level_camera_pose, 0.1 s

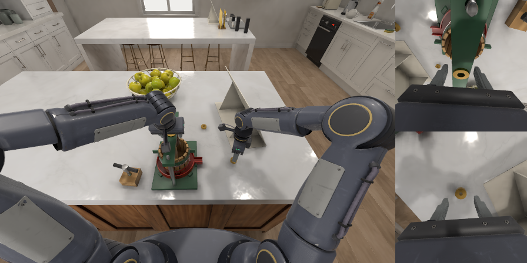R 180 616 428, 0 100 0, 32 0 95, 58. L -102 461 410, -1 92 40, -100 0 -2, 60. Base. Head 0 47. Camera 682, 0 73 68, 100 0 0
R545654357500600500532500595058 L474615353499592540400500498060 B500500500 E500500

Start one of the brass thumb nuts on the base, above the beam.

L474614352499592540400500498060
